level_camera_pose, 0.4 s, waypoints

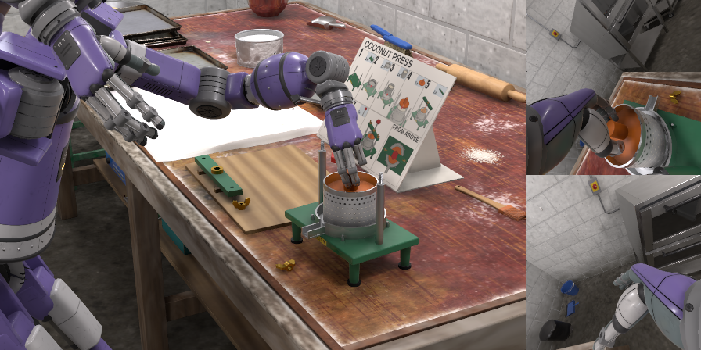R -152 354 1079, 73 61 30, 10 34 -94, 96, tips 15 -12 123, 21 106 124, 4 106 125, -13 107 122. L 157 703 1603, 28 96 -2, 0 2 100, 36, tips 15 -21 124, 24 -72 125, 7 -72 126, -10 -41 66. Base. Camera 1678, -1 40 92, 100 3 0
R462588520573561530510534406096t500500500i500500500m500500500r500500500 L539676651528596498500502600036t500500500i500500500m500500500r500500500 B500500500

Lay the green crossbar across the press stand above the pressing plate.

L537657651528596498500502600036
